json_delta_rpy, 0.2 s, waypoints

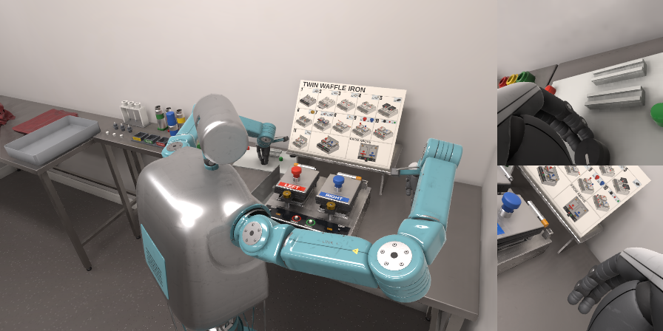R 493 -343 291, 0 0 -100, 77 64 0, 34, tips 15 22 125, 23 71 126, 6 71 125. L 544 433 28, 0 0 -100, -24 -97 0, 25, tips 15 -26 124, 23 -66 126, 7 -66 125. Base. Camera -252 -741 909, 43 72 -54, 82 -56 -9

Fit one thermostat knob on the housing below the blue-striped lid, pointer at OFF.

{"right": {"position": {"x": 0.3, "y": 0.2, "z": 0.3}, "thumb": {"thumb_x": 0.1, "thumb_y": -0.1, "thumb_z": 0.0}, "middle": {"middle_x": 0.0, "middle_y": -0.1, "middle_z": 0.0}}, "left": {"position": {"x": -0.4, "y": -0.3, "z": 15.5}, "rotation": {"roll": 0.0, "pitch": 0.1, "yaw": -0.2}, "grip": 0.10, "thumb": {"thumb_x": 3.0, "thumb_y": -33.5, "thumb_z": -13.5}, "index": {"index_x": -2.0, "index_y": 18.5, "index_z": -6.5}, "middle": {"middle_x": -1.0, "middle_y": 16.0, "middle_z": -7.0}}, "base": {"forward": 0.1, "left": -0.2, "turn_left": 0.0}}
